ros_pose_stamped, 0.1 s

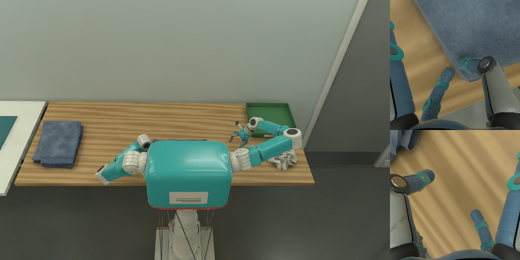R 396 -321 101, -1 49 -87, -1 -87 -49, 69, tips 0 -41 123, 92 0 112, 0 41 123, -91 0 113. L 276 235 40, 5 -8 -100, 27 -96 9, 8, tips 0 11 123, 91 0 113, 0 -10 123, -96 0 109. Base. Camera -1010 53 1643, 70 -5 -71, -3 -100 4
right_pose: {position: {x: 0.3956, y: -0.3212, z: 0.1010}, orientation: {x: -0.967, y: 0.004, z: 0.006, w: 0.256}}
right_gripper: {position: 0.0692}
right_thumb: {thumb_x: 0.0000, thumb_y: -0.0413, thumb_z: 0.1231}
right_index: {index_x: 0.0923, index_y: 0.0000, index_z: 0.1119}
right_middle: {middle_x: 0.0000, middle_y: 0.0413, middle_z: 0.1233}
right_ring: {ring_x: -0.0907, ring_y: 0.0000, ring_z: 0.1133}
left_pose: {position: {x: 0.2756, y: 0.2351, z: 0.0397}, orientation: {x: 0.989, y: 0.138, z: 0.020, w: 0.042}}
left_gripper: {position: 0.0078}
left_thumb: {thumb_x: 0.0000, thumb_y: 0.0112, thumb_z: 0.1230}
left_index: {index_x: 0.0912, index_y: 0.0000, index_z: 0.1129}
left_middle: {middle_x: 0.0000, middle_y: -0.0100, middle_z: 0.1234}
left_ring: {ring_x: -0.0958, ring_y: 0.0000, ring_z: 0.1089}
base: {forward: 0.0000, left: 0.0000, turn_left: 0.000}

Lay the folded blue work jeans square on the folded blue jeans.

right_pose: {position: {x: 0.3956, y: -0.3213, z: 0.1010}, orientation: {x: -0.967, y: 0.004, z: 0.006, w: 0.256}}
right_gripper: {position: 0.0694}
right_thumb: {thumb_x: 0.0000, thumb_y: -0.0415, thumb_z: 0.1231}
right_index: {index_x: 0.0962, index_y: 0.0000, index_z: 0.1080}
right_middle: {middle_x: 0.0000, middle_y: 0.0416, middle_z: 0.1233}
right_ring: {ring_x: -0.0942, ring_y: 0.0000, ring_z: 0.1099}
left_pose: {position: {x: 0.2810, y: 0.2345, z: 0.0434}, orientation: {x: 0.976, y: 0.215, z: 0.014, w: 0.037}}
left_gripper: {position: 0.0225}
left_thumb: {thumb_x: 0.0000, thumb_y: 0.0202, thumb_z: 0.1230}
left_index: {index_x: 0.0946, index_y: 0.0000, index_z: 0.1097}
left_middle: {middle_x: 0.0000, middle_y: -0.0210, middle_z: 0.1234}
left_ring: {ring_x: -0.0966, ring_y: 0.0000, ring_z: 0.1088}
base: {forward: 0.0002, left: 0.0000, turn_left: 0.000}
